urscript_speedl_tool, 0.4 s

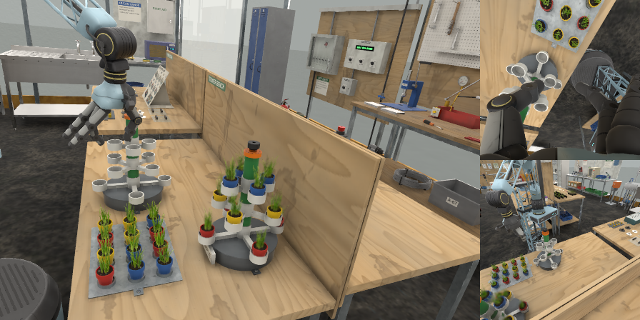R -353 335 926, -10 99 11, -74 0 -67, 59, tips 0 -42 176, 30 125 157, 0 40 178, -30 123 159. Camera 1408, 4 37 93, 99 -10 0

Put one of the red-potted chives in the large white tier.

speedl(in_tool([0.146, 0.093, 0.162, 0.26, -0.19, 1.35]), a=5)
rq_move(156)
set_thumb([0.000, 0.000, 0.000])
set_index([0.000, 0.000, 0.000])
set_middle([0.000, 0.000, 0.000])
set_ring([0.000, 0.000, 0.000])
